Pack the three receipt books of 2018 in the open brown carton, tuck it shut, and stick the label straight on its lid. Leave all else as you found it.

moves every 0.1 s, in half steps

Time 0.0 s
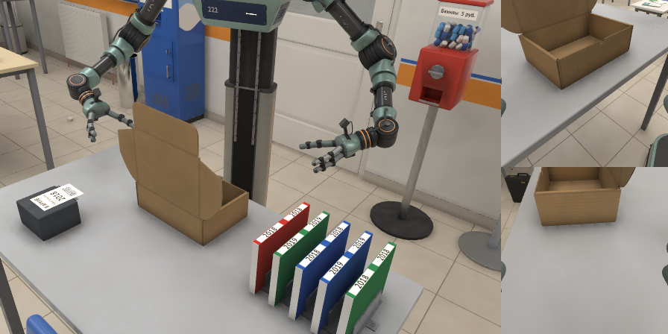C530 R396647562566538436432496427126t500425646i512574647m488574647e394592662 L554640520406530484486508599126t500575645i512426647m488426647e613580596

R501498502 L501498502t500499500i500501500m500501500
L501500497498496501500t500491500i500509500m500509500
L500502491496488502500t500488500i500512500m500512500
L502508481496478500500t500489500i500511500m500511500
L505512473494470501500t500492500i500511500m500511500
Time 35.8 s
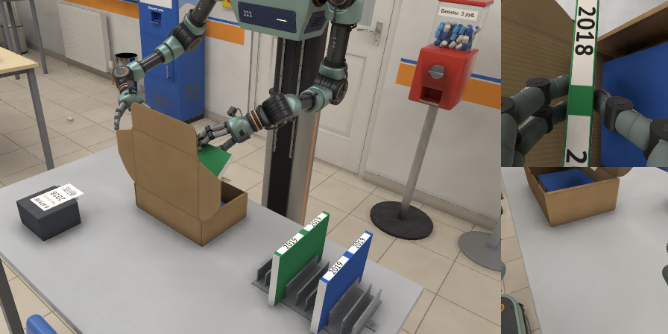C530 R412647582540538417411496455126t500425646i512574647m488574647e444592677 L476633510414548485537581546011t500513645i512484646m488485647e575608582

L499506496
L493518490499498501500
L489532483497496503500
L487540479497494503500
L490544482
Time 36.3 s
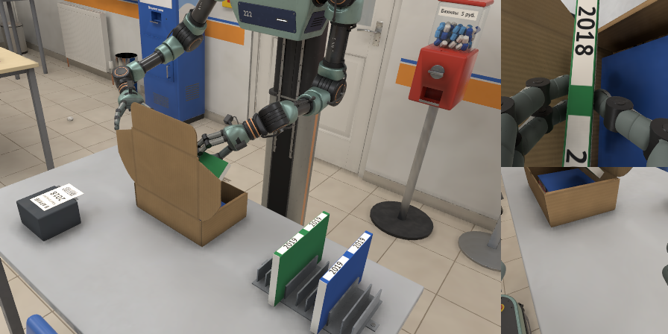C530 R411647582540538417411496455126t500425646i512574647m488574647e444592677 L473639507414547482535581547011t500513645i512484646m488485647e573608580

L494544489497498503500
L500536497496500501500
L504530501
L506518503497502500500
L506510503497502500500
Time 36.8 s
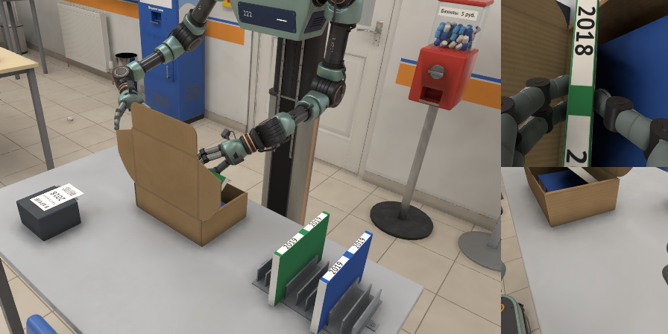C530 R412647582540538417411496455126t500425646i512574647m488574647e444592677 L472649506414547481535582545011t500513645i512484646m488485647e572608578

L504502501
hold
hold
Rt500508500i500492500m500492500 L501500501501500499500t500485493i500514494m500515494
Rt500512500i500488500m500488500 L501500501503500497500t500499500i500501500m500501500
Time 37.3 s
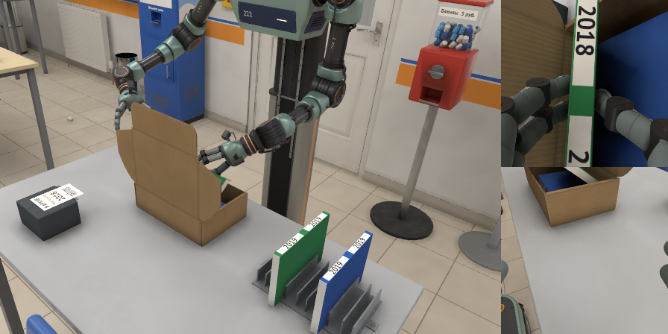C530 R412647582540538417411496455122t500430646i512569647m488569647e444592677 L472650506414548482536582545012t500514645i512484646m488485647e572608578

Rt500511500i500489500m500489500 L504504501507500493500t500501500i500498500m500499500
Rt500509499i500490499m500490499 L504506501513502490500t500502500i500497500m500497500
Rt500507500i500490500m500490500 L504510501520502486500t500502499i500496500m500496500
R503496497t500506500i500496500m500496500 L506514503524502482500t500507499i500492500m500492499
R504486490497496506500t500506500i500495500m500495500 L510512504523502483500t500511499i500491500m500491499
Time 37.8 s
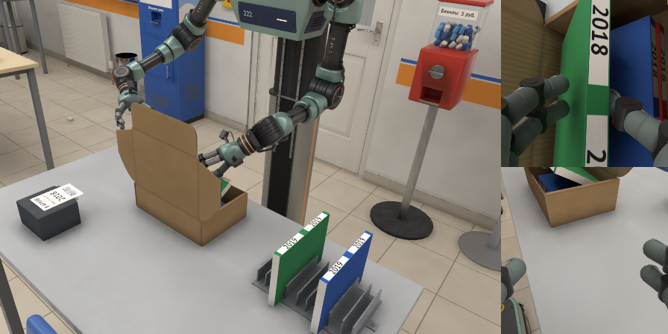C530 R412647582540538417411496455095t500443646i512555647m488555647e444592676 L473653507420559491545569556027t500523646i512478646m488479647e570609574

R507474479494490511500t500499500 L510504507519502485500t500511499m500493500
R510460465490482518500t500511501i500486500m500486500 L514494511513502490500t500507499
R512450455486478523500t500502500i500499500m500499500 L514480514507500496500
R512442449486474525500t500510500i500493500m500493500 L515464516
R513440448487474527500t500497499i500505500m500505500 L513448513501502499500t500497500
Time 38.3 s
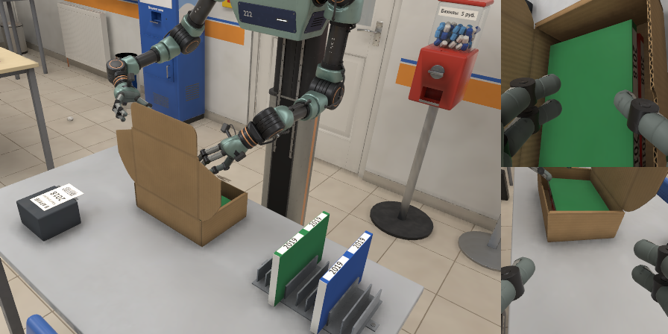C530 R414636571548538421423475441078t500451646i512547647m488547647e442593672 L476649510424565497549562561042t500533645i512473646m488473647e570609574

R512440446487476527500t500497499 L513436504500508500500t500496501
R515436444486476525500 L514426492499512504500t500496501
R516436445488476525500 L516424479499520507500
R515436446488476525500 L517426469497528508500
R513436448487476527500 L519428462496532510500t500499500
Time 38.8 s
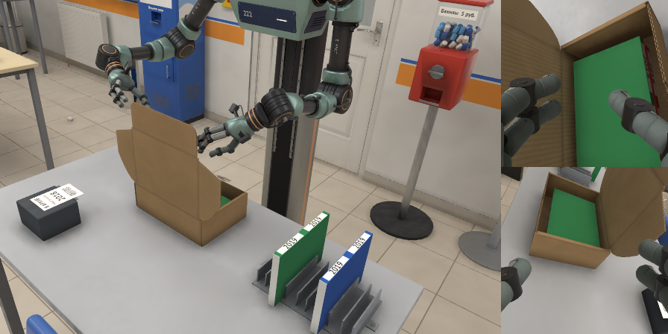C530 R417620557555542428446452431087t500447645i512551647m488551647e439595660 L479630506422561508556565551038t500529646i512473646m488473647e575609563

R515436449487476527500 L519428456496534513500
R513440453488476528500 L517428455496536513500
R510444459487478527500 L519428456497536511500
R507450465484478527500 L517428458497536511500
R504458470484478527500 L516430459496534510500
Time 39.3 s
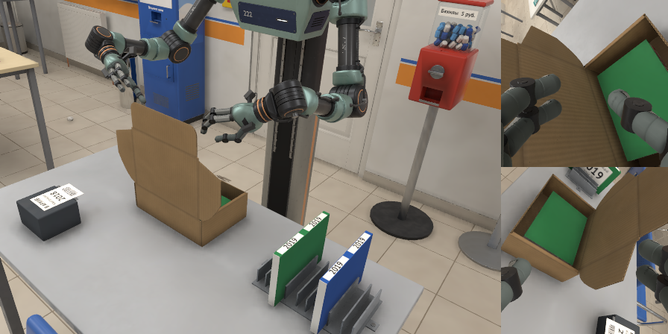C530 R419607546559547434475434430087t500447645i512551647m488551647e436596645 L484612495422554531562572530038t500528646i512473646m488473647e579602537

R503462475483478525500 L514434463496532510500
R502466479481478524500 L513442468496528510500
R503474486486482520500 L510456476497522508500
R503482492490488515500 L507470485499514504500
R503490497493494507500 L506486494499506501500
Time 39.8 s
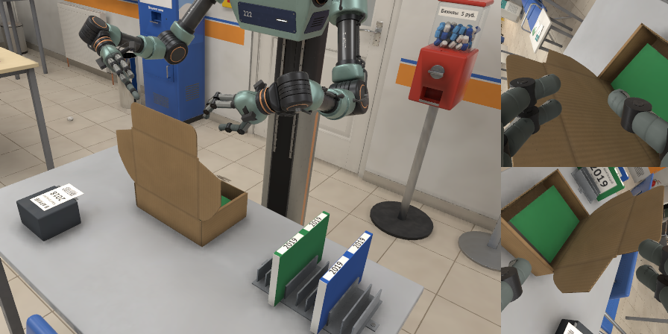C530 R420600541560550438498423436087t500447645i512551647m488551647e434594636 L486600488426550545562577515038t500528646i512473646m488473647e575595523

hold
R501498504500500500500 L501498504
hold
R501498501
hold
L501500501
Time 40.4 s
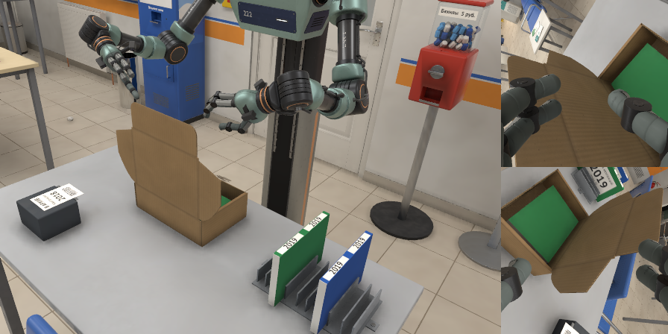C530 R420600541560550438498423437087t500447645i512551647m488551647e434594636 L486600488426550545562577515038t500528646i512473646m488473647e575594523

R503496503 L500500503
L500500503
hold
hold
hold
B503503500
